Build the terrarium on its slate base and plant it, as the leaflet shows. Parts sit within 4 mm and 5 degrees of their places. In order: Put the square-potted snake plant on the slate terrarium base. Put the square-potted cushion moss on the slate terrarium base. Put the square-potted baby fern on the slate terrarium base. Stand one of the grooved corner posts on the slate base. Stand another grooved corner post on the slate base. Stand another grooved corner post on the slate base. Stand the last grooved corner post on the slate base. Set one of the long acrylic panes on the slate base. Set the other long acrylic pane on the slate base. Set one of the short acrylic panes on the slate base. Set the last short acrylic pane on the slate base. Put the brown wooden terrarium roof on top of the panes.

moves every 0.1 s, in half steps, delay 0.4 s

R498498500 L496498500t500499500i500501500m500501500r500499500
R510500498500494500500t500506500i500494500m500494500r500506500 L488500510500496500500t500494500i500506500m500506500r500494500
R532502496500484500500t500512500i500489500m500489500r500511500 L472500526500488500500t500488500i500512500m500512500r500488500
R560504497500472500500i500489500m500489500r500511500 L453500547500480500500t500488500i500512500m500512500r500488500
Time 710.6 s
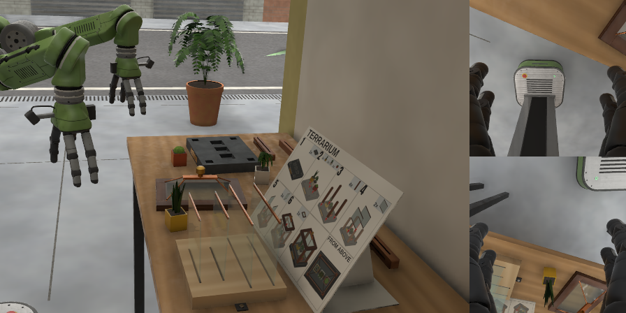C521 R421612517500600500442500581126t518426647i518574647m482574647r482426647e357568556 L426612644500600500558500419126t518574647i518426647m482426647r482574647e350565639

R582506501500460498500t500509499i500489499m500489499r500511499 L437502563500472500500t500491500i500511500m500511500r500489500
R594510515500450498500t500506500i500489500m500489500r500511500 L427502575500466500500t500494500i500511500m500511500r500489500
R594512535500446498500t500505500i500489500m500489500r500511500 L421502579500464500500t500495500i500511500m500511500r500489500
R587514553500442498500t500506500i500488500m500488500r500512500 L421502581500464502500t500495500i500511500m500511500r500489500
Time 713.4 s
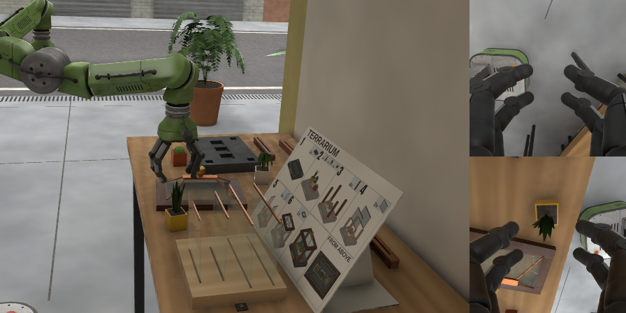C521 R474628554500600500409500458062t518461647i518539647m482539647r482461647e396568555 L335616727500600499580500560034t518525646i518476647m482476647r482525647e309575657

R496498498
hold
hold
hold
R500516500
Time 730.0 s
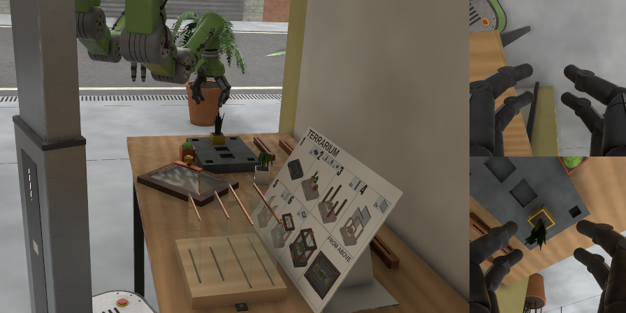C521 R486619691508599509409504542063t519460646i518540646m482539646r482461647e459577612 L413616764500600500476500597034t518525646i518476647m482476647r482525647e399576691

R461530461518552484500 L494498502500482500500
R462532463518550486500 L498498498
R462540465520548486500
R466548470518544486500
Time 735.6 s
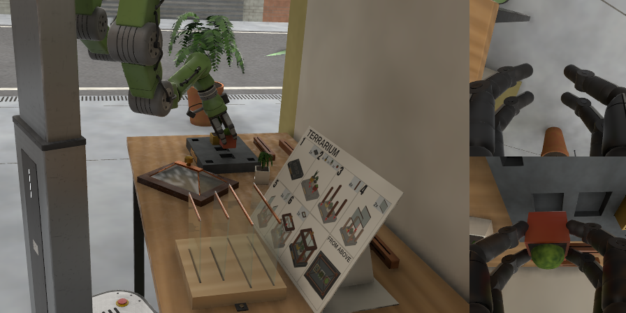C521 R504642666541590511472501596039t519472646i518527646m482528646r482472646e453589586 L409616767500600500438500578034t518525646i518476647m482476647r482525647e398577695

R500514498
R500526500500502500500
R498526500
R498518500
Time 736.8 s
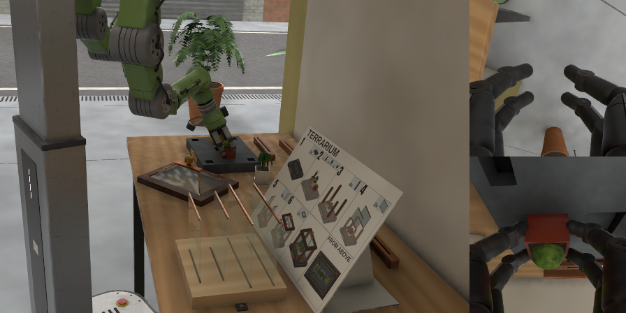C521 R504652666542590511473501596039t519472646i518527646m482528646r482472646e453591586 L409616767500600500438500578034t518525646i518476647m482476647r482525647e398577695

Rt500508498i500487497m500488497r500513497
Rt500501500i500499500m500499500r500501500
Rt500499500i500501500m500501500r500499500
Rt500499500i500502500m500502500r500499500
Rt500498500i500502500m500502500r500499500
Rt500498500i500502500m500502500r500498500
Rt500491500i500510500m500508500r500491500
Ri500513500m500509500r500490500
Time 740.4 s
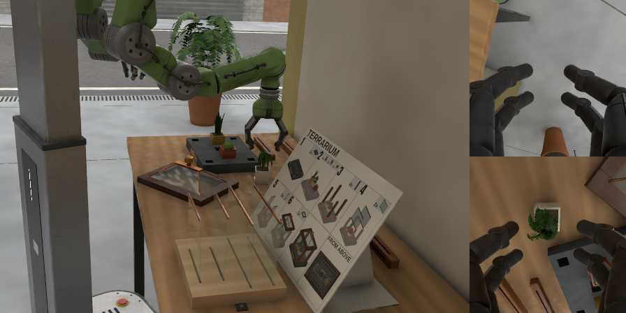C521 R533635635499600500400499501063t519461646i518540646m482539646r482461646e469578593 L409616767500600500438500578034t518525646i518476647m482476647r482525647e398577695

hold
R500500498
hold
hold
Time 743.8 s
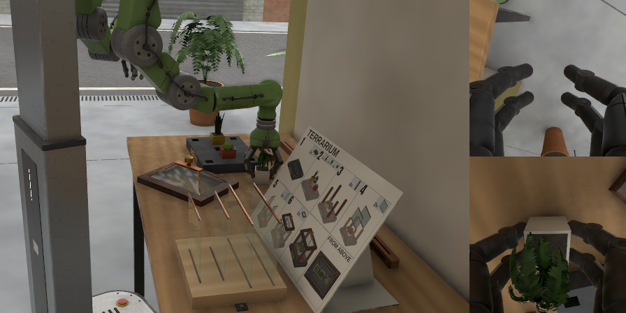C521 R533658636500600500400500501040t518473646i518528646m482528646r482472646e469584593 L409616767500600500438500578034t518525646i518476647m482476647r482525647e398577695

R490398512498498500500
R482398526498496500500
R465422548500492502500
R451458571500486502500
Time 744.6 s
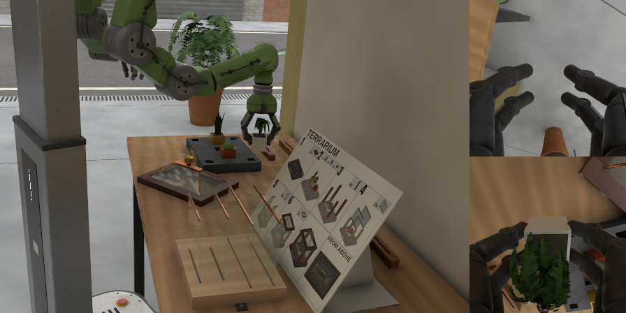C521 R526631645501600500400501496039t518473646i518528646m482528646r482473646e468578595 L409616767500600500438500578034t518525646i518476647m482476647r482525647e398577695

R437500589502482502500
R437500591502484502500
R445516579502486502500
R455544561502488500500
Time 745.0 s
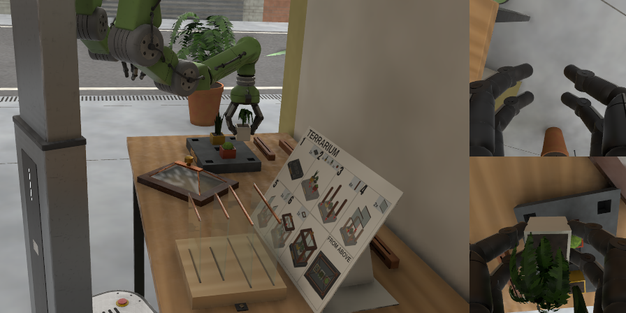C521 R513631664501600499401501484039t518473646i518528646m482528646r482473646e467577603 L409616767500600500438500578034t518525646i518476647m482476647r482525647e398577695

R471562538502492500500
R486558516
R496538500
R500516494
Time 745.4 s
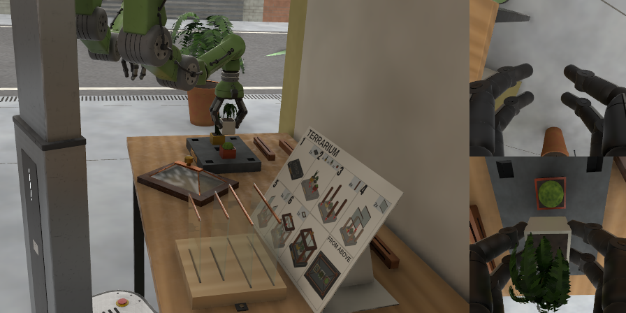C521 R502636681500600499404500473039t518473646i518528646m482528646r482473646e467577612 L409616767500600500438500578034t518525646i518476647m482476647r482525647e398577695

hold
R500498498
hold
R500506498502500500500
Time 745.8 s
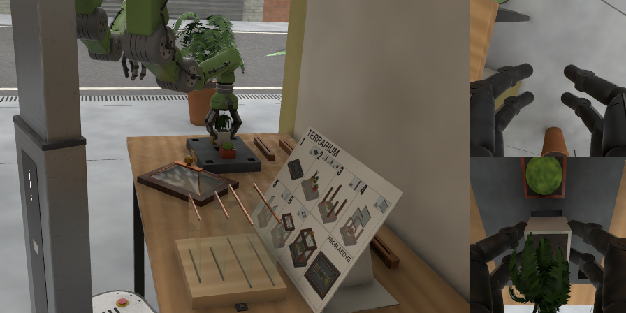C521 R500644683500600500404500472039t518473646i518528646m482528646r482473646e467579613 L409616767500600500438500578034t518525646i518476647m482476647r482525647e398577695

R502518498
R502524496
R502520496
R500516496502498500500
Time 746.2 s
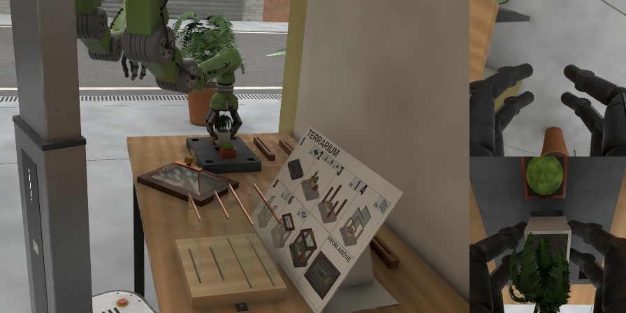C521 R500645683500600500404500472039t518473646i518528646m482528646r482473646e467579613 L409616767500600500438500578034t518525646i518476647m482476647r482525647e398577695

R500512498
R498514498
R498520498
R500518498
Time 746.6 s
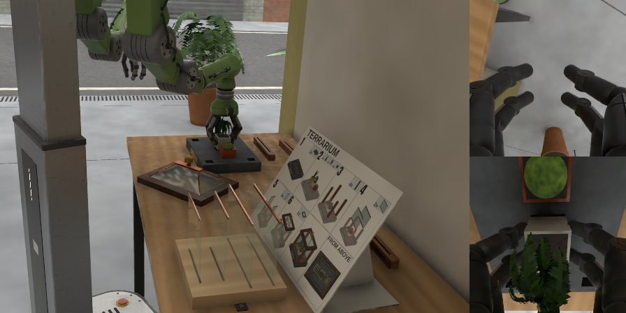C521 R501650683500600501404500472039t518473646i518528646m482528646r482473646e467580613 L409616767500600500438500578034t518525646i518476647m482476647r482525647e398577695

hold
hold
hold
Rt500512497i500481495m500481495r500518495
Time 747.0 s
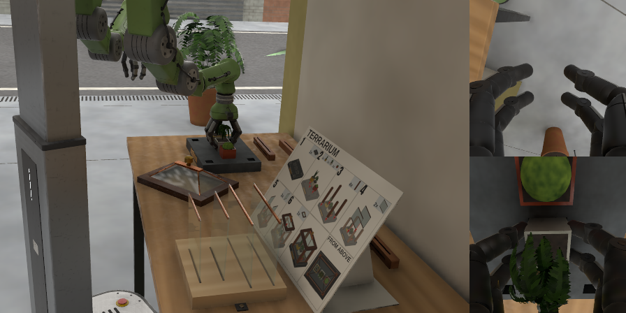C521 R500653683500600501404500471039t518473646i518528646m482528646r482473646e467581614 L409616767500600500438500578034t518525646i518476647m482476647r482525647e398577695

Rt500504499i500493499m500493499r500506499
Rt500499500i500501500m500501500r500499500
R500504496t500499500i500501500m500501500r500499500
Rt500498500i500501500m500501500r500498500
Rt500498500i500502500m500502500r500498500
Rt500494500i500505500m500505500r500493500
Rt500490500i500511500m500511500r500490500
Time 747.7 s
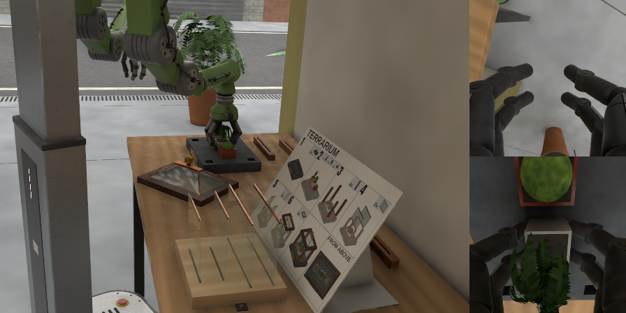C521 R501654683500600501404500471043t518471646i518530646m482530646r482471646e467581614 L409616767500600500438500578034t518525646i518476647m482476647r482525647e398577695

R498498498i500509500m500509500r500491500
Ri500506500r500494500
hold
Rt500499500
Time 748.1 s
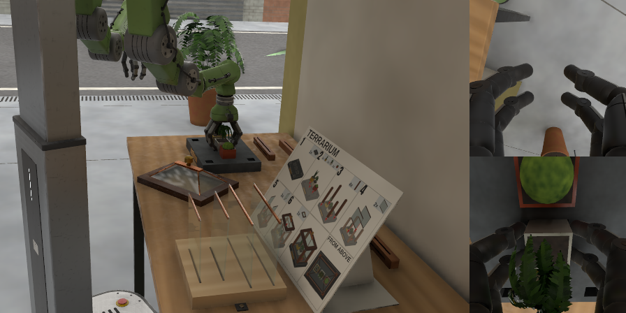C521 R501654683500600501404500471053t518466646i518535646m482535646r482466646e467581613 L409616767500600500438500578034t518525646i518476647m482476647r482525647e398577695

R500494498
R500474498
R500450496
R500422496e502476500 Le500502502
R502404496
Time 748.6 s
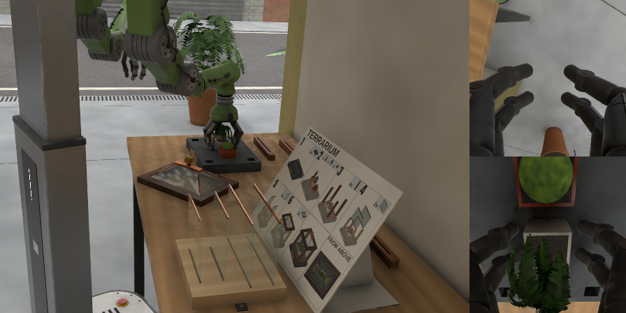C521 R500654683500600501404500471064t518460646i518540646m482540646r482460646e467581613 L409616767500600500438500578034t518525646i518476647m482476647r482525647e398577695

R510398490
R524410476498502502500
R551442455
R573480437
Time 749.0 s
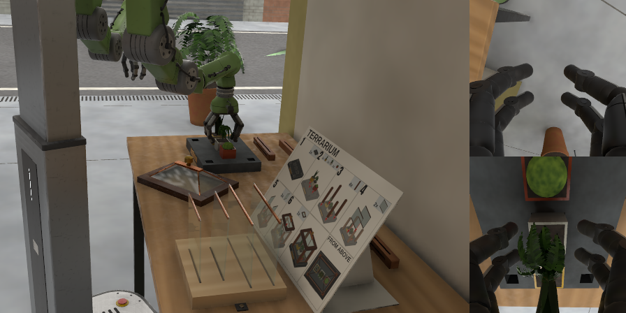C521 R501642683500600502404501471064t518460646i518540646m482540646r482460646e467577612 L409616767500600499438501578034t518525646i518476647m482476647r482525647e398577695

R585506425
R587512423498502500500
R585514423
R585514423
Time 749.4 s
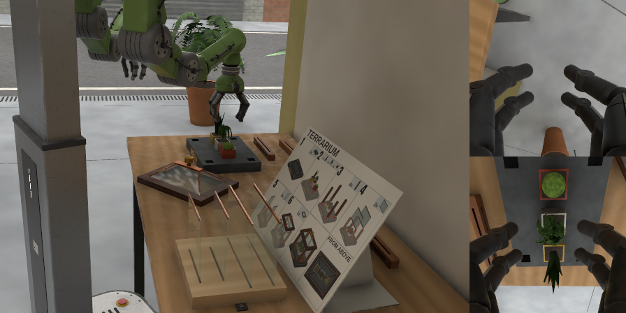C521 R508627677500600502404500472064t518460646i518540646m482540646r482460646e469574610 L409616767500600499438501578034t518525646i518476647m482476647r482525647e398577695

R585514425
R583512425498502498500
R583514425
R585514425
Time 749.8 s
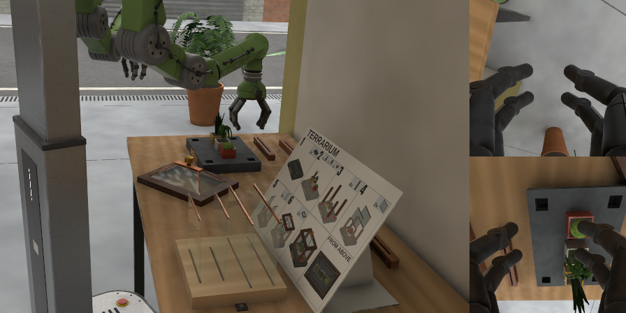C521 R526630662499600501404499473064t518460646i518540646m482540646r482460646e475575605 L409616767500600500438500578034t518525646i518476647m482476647r482525647e398577695

R585514425
R585512425
R583512425498502498500
R583514425
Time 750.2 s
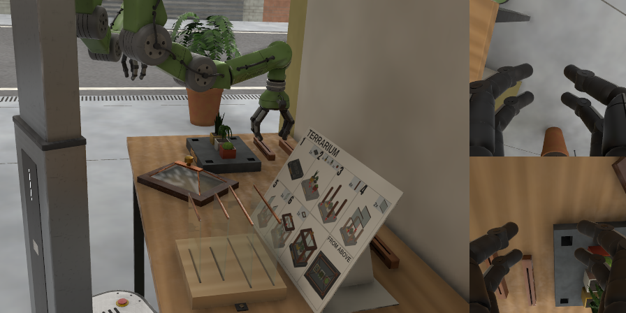C521 R543633647499600500404499474064t518460646i518540646m482540646r482460646e482574602 L409616767500600500438500578034t518525646i518476647m482476647r482525647e398577695

R579524429
R569532437500502498500
R545540459
R520540480
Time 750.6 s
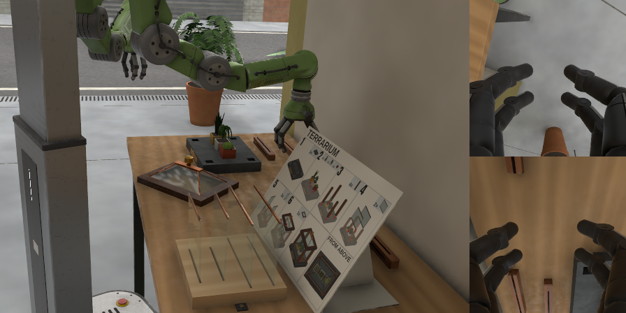C521 R561636632499600500403499474064t518460646i518540646m482540646r482460646e493571599 L409616767500600500438500578034t518525646i518476647m482476647r482525647e398577695

R502526496
hold
hold
R498498498
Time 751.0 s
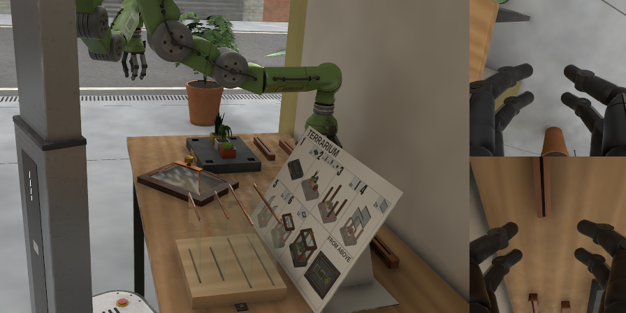C521 R574643621499600500403499475064t518460646i518540646m482540646r482460646e502569597 L409616767500600500438500578034t518525646i518476647m482476647r482525647e398577695

R500502498t500503500i500497500m500497500r500503500
R500516500t500508500i500491500m500491500r500508500
R498532502t500512500i500488500m500488500r500512500
R496546502500498500500t500511500i500488500m500488500r500511500
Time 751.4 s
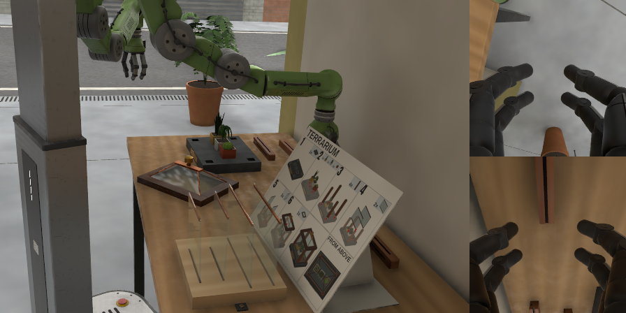C521 R574645621500600500403500475064t518460646i518540646m482540646r482460646e502570597 L409616767500600500438500578034t518525646i518476647m482476647r482525647e398577695

R498552504502498498500t500504500i500494499m500493499r500507499
R498548502i500499500m500499500r500501500
R498540498t500501500i500498500m500498500r500502500
R498530498t500508499i500489498m500489498r500511498
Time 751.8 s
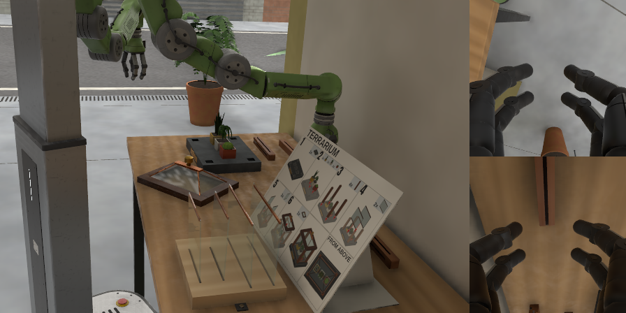C521 R574650622499600500403499475047t518469646i518532646m482532646r482468647e503570598 L409616767500600500438500578034t518525646i518476647m482476647r482525647e398577695

R498522498t500501501i500499501m500499501r500501501
R498512498t500503500i500495499m500495499r500506499
R498504498t500497501i500504501m500505501r500496501
hold
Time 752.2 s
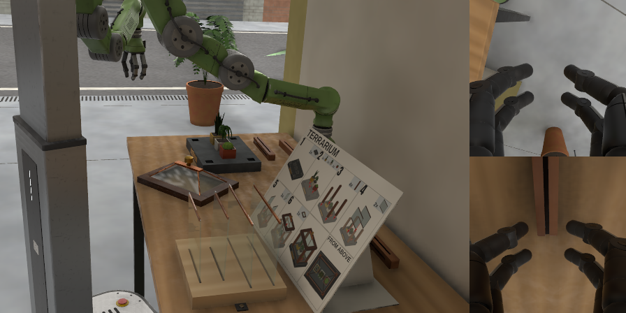C521 R574660622500600500403500474039t518472646i518528646m482527646r482472646e505570599 L409616767500600500438500578034t518525646i518476647m482476647r482525647e398577695

Rr500496501
hold
hold
hold
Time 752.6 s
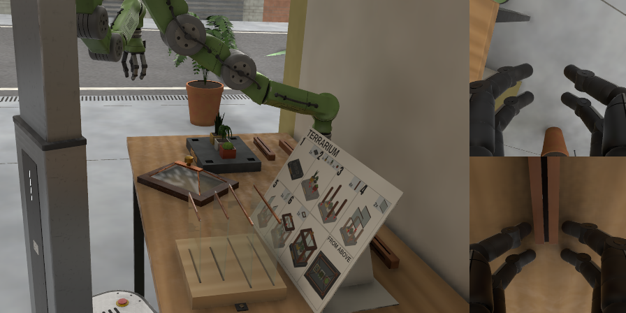C521 R574662622500600500403500474033t518475646i518524646m482524646r482477646e506570599 L409616767500600500438500578034t518525646i518476647m482476647r482525647e398577695

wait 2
Rt500505500i500496501m500496501r500505500
hold
Rt500505500i500496500m500495500r500505500
Rt500505500i500494500m500494500r500506500
Rt500505500i500494500m500494500r500505500
Rt500505500m500494500r500505500
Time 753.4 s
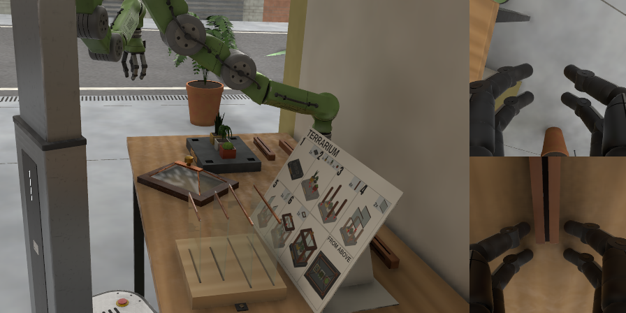C521 R574662622500600500403500474033t518476647i518525647m482525647r482475647e506570599 L409616767500600500438500578034t518525646i518476647m482476647r482525647e398577695

Ri500499500m500494500r500506500
Rt501500500m500494500r500506500
Rm500494500r500506500
Rm500494499r500506499
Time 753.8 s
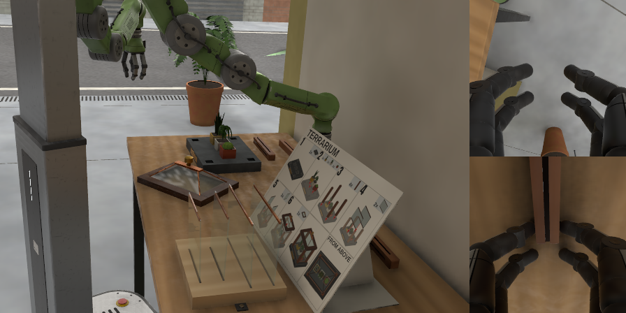C521 R574662622500600500403500474022t518482647i518519647m482519647r482482647e506570599 L409616767500600500438500578034t518525646i518476647m482476647r482525647e398577695

Rm500494499r500506499
Rm500494500r500505500
Rr500504500
Rt500502499i500498499m500498500r500502500
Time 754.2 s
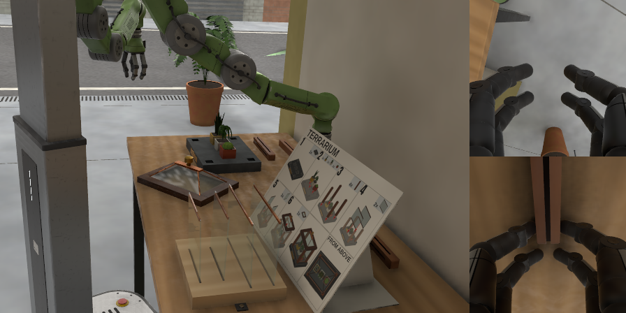C521 R574662622500600500403500474022t519481647i518520647m482512647r482488647e506570599 L409616767500600500438500578034t518525646i518476647m482476647r482525647e398577695

Rt500506498i500493497m500496497r500504497
Rt500508498i500489497m500493496r500507496
R498484498i500490497
R498462498
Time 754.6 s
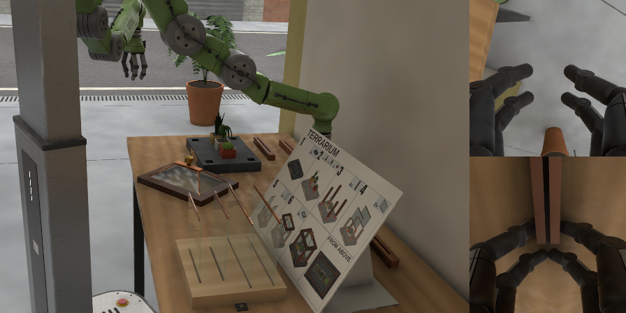C521 R574662622500600500403500474022t519482647i518519647m482507647r482493647e506570599 L409616767500600500438500578034t518525646i518476647m482476647r482525647e398577695

R498438498
R498414500
R498398500
R498392500
R498396498
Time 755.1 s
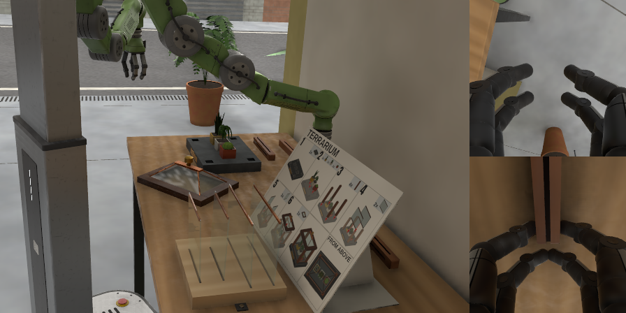C521 R574657622500600500403501474019t519483647i518518647m482506646r482494646e503571598 L409616767500600500438500578034t518525646i518476647m482476647r482525647e398577695

R498404498
R500420498498500504500
R500438500
R500448500
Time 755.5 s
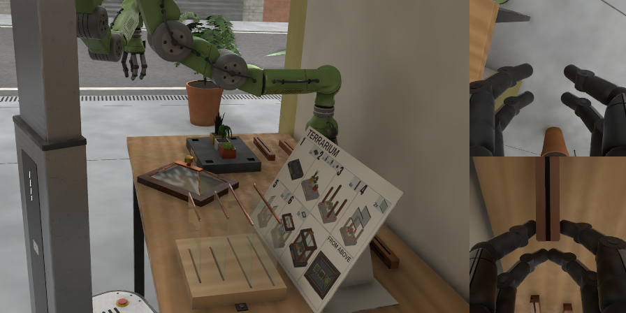C521 R574637622501600501403501475019t519483647i518518647m482506646r482494646e500569597 L409616767500600500438500578034t518525646i518476647m482476647r482525647e398577695

R498454498
R498452498
R498450498500500500500
R498448498
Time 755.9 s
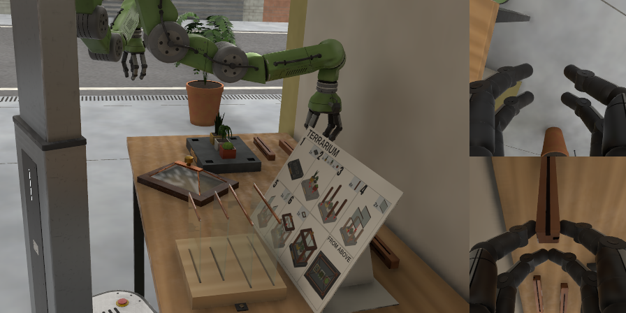C521 R574622622500600500403500475019t519483647i518518647m482506646r482494646e501564597 L409616767500600500438500578034t518525646i518476647m482476647r482525647e398577695

R498450498
R500462498
R500480500
hold
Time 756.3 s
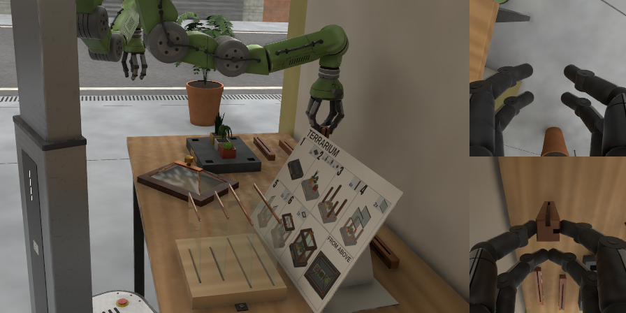C521 R574612622500600500403500475019t519483647i518518647m482506646r482494646e501560597 L409616767500600500438500578034t518525646i518476647m482476647r482525647e398577695

R498498498
hold
R490498504500508500500t500514494i500479492m500483492r500517492
R478494518500520500500t500525487i500465481m500469480r500530480
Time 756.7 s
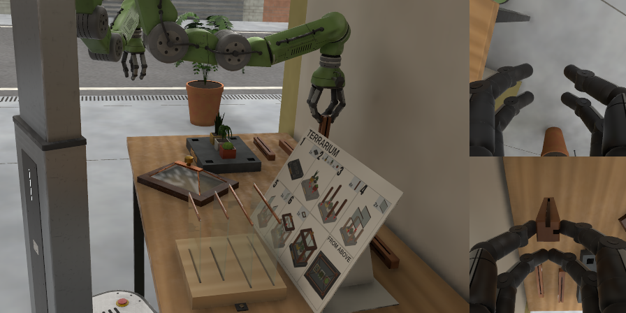C521 R574606622500600500403500475019t519483647i518518647m482506646r482494646e502557598 L409616767500600500438500578034t518525646i518476647m482476647r482525647e398577695

R462492533500536500500t500533480i500455471m500461469r500539469
R447492545500552500500m500461469r500539469
R437490555500562500500i500455470m500461469
R433488559500564500500t499531482i500455471r500539470
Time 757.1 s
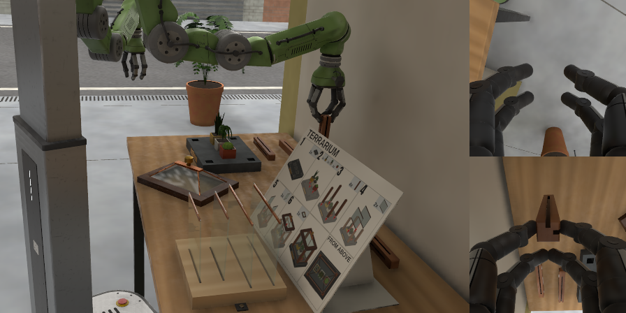C521 R573606623500600500402500478018t519484647i518518647m482505646r482495645e501558598 L409616767500600500438500578034t518525646i518476647m482476647r482525647e398577695

R431488561500566502500
R431488561500568502500
R431488561500568502500
R431488561500566500500
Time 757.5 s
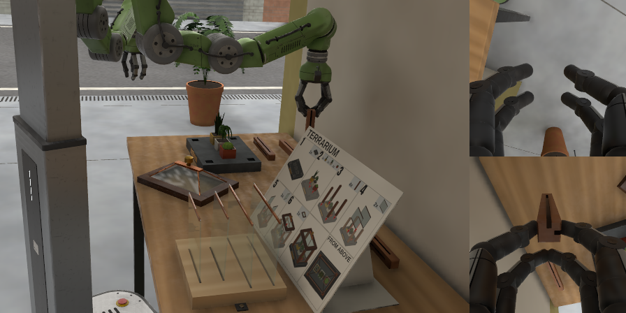C521 R562604633501600500401501516017t519485646i518518646m482504645r482495645e493562602 L409616767500600500438500578034t518525646i518476647m482476647r482525647e398577695

R433488561500566500500
R433490559502566502500
R435496557502564502500
R439508553500560502500
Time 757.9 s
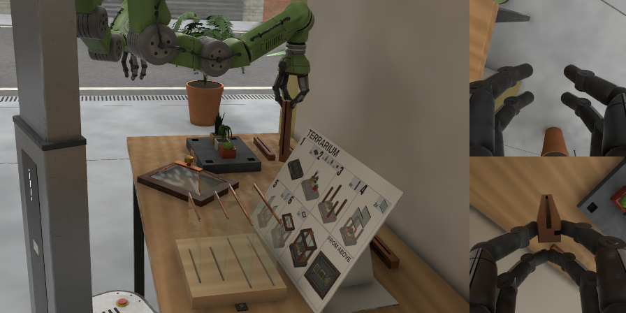C521 R548601646500600500420501560017t518485646i518518646m482505645r482495645e486564606 L409616767500600500438500578034t518525646i518476647m482476647r482525647e398577695

R453522541500548502500
R476536520502526500500
R492532504502508500500
R498516496
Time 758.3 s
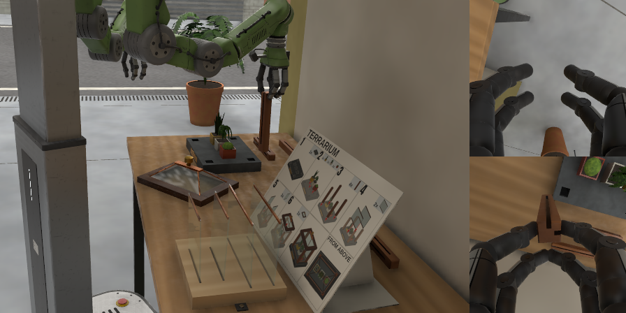C521 R534600659500600500455501590017t518485646i518518646m482505645r482495645e481566610 L409616767500600500438500578034t518525646i518476647m482476647r482525647e398577695

hold
hold
hold
hold
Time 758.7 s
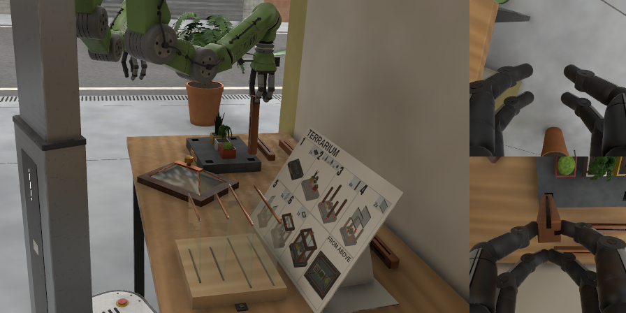C521 R529606664500600500471500596017t518485646i518518646m482505645r482496645e480571611 L409616767500600500438500578034t518525646i518476647m482476647r482525647e398577695

R500510502500502500500
R498520504500504500500
R498522502500504500500
R500516500e498506500
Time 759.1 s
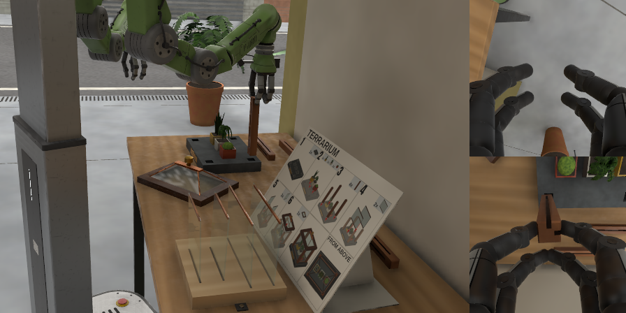C521 R529607663500600500471500596017t518485646i518518646m482505645r482496645e480571611 L409616767500600500438500578034t518525646i518476647m482476647r482525647e398577695

R500514496i499455470e498502500
R500514496502500500500e498502498
R500518494e498508496
R500522492504500502500e500510492
